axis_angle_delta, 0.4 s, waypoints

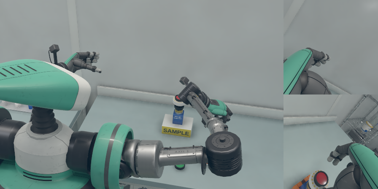R 451 -483 196, 14 -9 -99, 47 -87 15, 56, tips 15 11 124, 24 82 125, 6 83 125, -10 41 65, -21 39 59. L 482 -14 374, 37 -90 -20, -92 -38 -1, 96, tips 15 12 123, 21 -106 124, 4 -106 125, -13 -107 122, -28 -104 102. Base. Camera -754 -450 1126, 81 17 -57, 21 -98 1

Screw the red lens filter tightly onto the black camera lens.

right position: -1.0 6.9 5.5; rotation: -0.27 -0.96 0.02 6.2; thumb: 0.0 0.0 0.0; index: 0.0 0.0 0.0; middle: 0.0 0.0 0.0; ring: 0.0 0.0 0.0; little: 0.0 0.0 0.1
left position: -0.1 0.0 0.1; rotation: -0.33 0.18 0.93 0.2
base: 0.0 0.0 0.0
